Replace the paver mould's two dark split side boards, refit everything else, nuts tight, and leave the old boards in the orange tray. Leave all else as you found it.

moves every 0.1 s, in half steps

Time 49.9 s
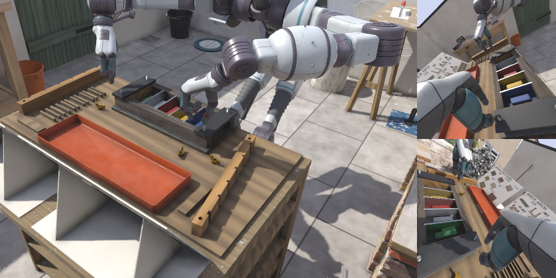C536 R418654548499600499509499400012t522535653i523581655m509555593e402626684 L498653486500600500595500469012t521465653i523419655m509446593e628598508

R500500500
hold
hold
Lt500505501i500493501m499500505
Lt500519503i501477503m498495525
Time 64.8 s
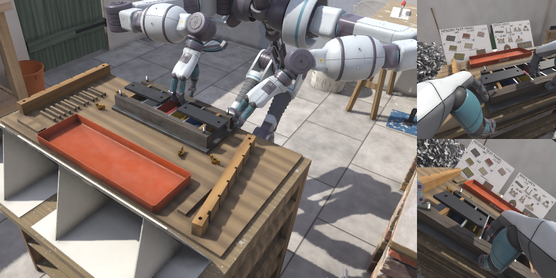C536 R485669542500600500442500419030t522533653i530584655m506583654e412631637 L536670517465591524557500582048t521477653i530408654m506408654e686611533

Rt500504500i500495500m500495500 L495500504
Rt500503500i500501500m500501500
Rt500503499i500496499m500498499 L498500501
Rt501515496i499488497m500494498
Rt502525491i499481494m501489496
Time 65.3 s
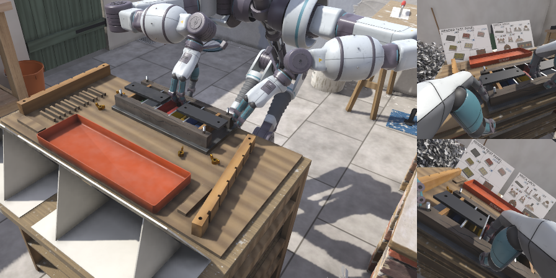C536 R485669542500600500442500419024t522536653i530580655m505581654e412631637 L536670518465591524557500582048t521477653i529408654m506408654e685611532

Rt503527490i499480493m501489496
Rt503528490i500480493m501489496 Li501498500
Rt503527491 Li501498501
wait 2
R500492500 L499492502
R500482500e499484498 L499484502
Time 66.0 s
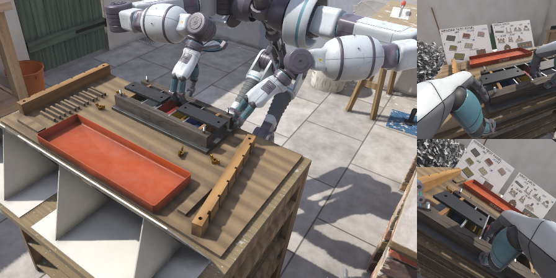C536 R485669542500600500442500419022t522537653i530579654m506580654e412631637 L536670517465591524557500582048t521477653i530408655m506408654e685611532

R500470500e501476496 L498472501i501498500
R500460500 L499462502
R500452500 L499454502
R500450500 L499452502
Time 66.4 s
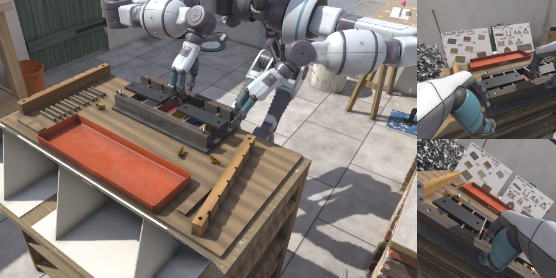C536 R484662542500600500442500419022t522537653i530579654m506580654e412626637 L536662517465591524557500582049t521477653i530407655m506408654e686609533

R501448502 L498454501
R502448499 L498456501e498498499
R502454499 L499458502e500496500
R502462499e503474495 L502464499
